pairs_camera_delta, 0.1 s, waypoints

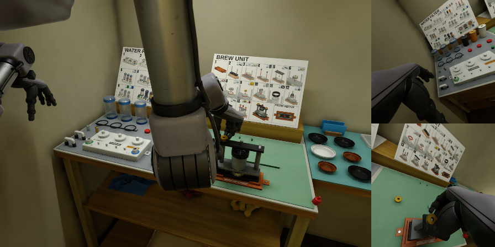R 128 44 803, -1 89 46, 75 -30 59, 26, tips 16 26 125, 22 68 126, 5 66 125, -12 43 56, -28 40 51. L -483 -47 794, -1 88 47, -3 47 -88, 96, tips 15 12 123, 26 -105 124, 5 -106 125, -16 -106 122, -40 -102 103. Base. Camera 569, 1 -88 -47

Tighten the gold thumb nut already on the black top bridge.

R: position x=+2 y=+1 z=-2 rotation rx=+0.9 ry=-43.1 rz=-22.7 grip=+4 thumb thumb_x=+0 thumb_y=-1 thumb_z=-1 index index_x=+0 index_y=+2 index_z=+0 middle middle_x=+0 middle_y=+2 middle_z=+0 ring ring_x=+0 ring_y=-1 ring_z=+4 little little_x=+0 little_y=-1 little_z=+4 | L: position x=+1 y=+0 z=+0 | base forward=+0 left=+0 turn_left=+0.0
